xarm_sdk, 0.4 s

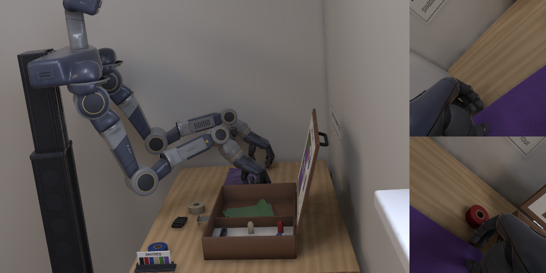R 573 -71 22, 0 0 -100, 98 -22 0, 27, tips 15 26 124, 24 68 125, 6 68 125, -10 40 65, -21 39 59. L 635 208 21, 2 7 -100, -98 21 0, 27, tips 15 -26 125, 21 -68 126, 4 -67 125, -12 -65 121, -28 -69 109. Base. Camera 374 -1828 696, 2 97 -25, 99 -5 -10
right.set_servo_cartesian([572.5, -71.1, 21.9, 180.0, -0.1, 77.5])
right.set_gripper_position(238)
right.move_thumb(15.1, 26.1, 124.1)
right.move_index(24.2, 67.6, 124.7)
right.move_middle(6.2, 68.2, 124.7)
right.move_ring(-10.1, 40.3, 64.9)
right.move_little(-21.3, 39.0, 58.7)
left.set_servo_cartesian([634.8, 208.0, 21.3, -179.9, 4.0, -102.4])
left.set_gripper_position(236)
left.move_thumb(15.3, -25.7, 124.6)
left.move_index(20.6, -67.6, 125.6)
left.move_middle(3.9, -67.0, 125.4)
left.move_ring(-12.2, -65.5, 121.3)
left.move_little(-28.0, -68.7, 109.4)
base.move(0.0, 0.0, 0.0)

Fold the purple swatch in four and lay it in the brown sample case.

right.set_servo_cartesian([572.5, -70.6, 32.3, 179.9, -0.1, 77.6])
right.set_gripper_position(241)
right.move_thumb(15.0, 25.3, 124.4)
right.move_index(23.9, 67.7, 125.2)
right.move_middle(6.0, 68.4, 124.9)
right.move_ring(-10.2, 40.7, 66.1)
right.move_little(-21.2, 38.9, 59.8)
left.set_servo_cartesian([634.7, 208.1, 31.5, -179.9, 3.9, -102.4])
left.set_gripper_position(233)
left.move_thumb(15.4, -25.4, 124.6)
left.move_index(20.6, -67.7, 125.1)
left.move_middle(3.9, -67.7, 125.3)
left.move_ring(-12.3, -68.0, 121.5)
left.move_little(-27.6, -70.0, 109.1)
base.move(-0.1, 0.1, 0.0)
